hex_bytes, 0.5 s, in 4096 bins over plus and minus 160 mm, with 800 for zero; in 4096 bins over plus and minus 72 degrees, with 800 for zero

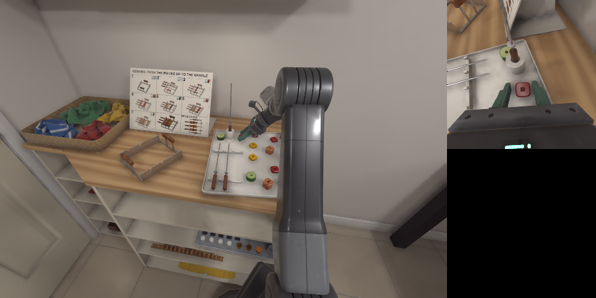R 88 529 753, -64 74 20, 30 1 95, 45. Base. Head 40 39. Camera 673, 0 63 78, 100 0 0

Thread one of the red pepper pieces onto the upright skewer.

7F88077FB8037FE803D45800800800800800
